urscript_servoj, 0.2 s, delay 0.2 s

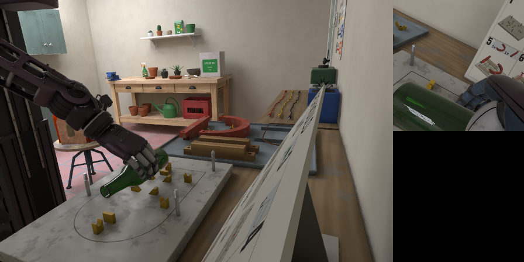R joints 13 51 -56 76 0 -18 97, 433 -296 87, 12 31 -94, 94 -35 0, 48, tips 12 8 105, 17 68 106, 3 69 106, -10 69 102, -23 67 92. Torso joints 945. Base. Camera 598 -806 321, -7 95 -29, 100 6 -6
servoj([0.2317, 0.8824, -0.9846, 1.3208, -0.0024, -0.3105, 1.6963])
rq_move(103)
set_thumb([0.012, 0.008, 0.105])
set_index([0.017, 0.068, 0.106])
set_middle([0.003, 0.069, 0.106])
set_ring([-0.010, 0.069, 0.102])
set_little([-0.023, 0.067, 0.092])
set_torso([0.945])
set_base([0.000, 0.000, 0.0000])

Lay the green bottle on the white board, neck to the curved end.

servoj([0.2236, 0.8134, -0.9496, 1.1779, -0.0271, -0.1824, 1.6976])
rq_move(151)
set_thumb([0.013, 0.026, 0.103])
set_index([0.017, 0.058, 0.105])
set_middle([0.003, 0.064, 0.105])
set_ring([-0.010, 0.067, 0.102])
set_little([-0.023, 0.066, 0.092])
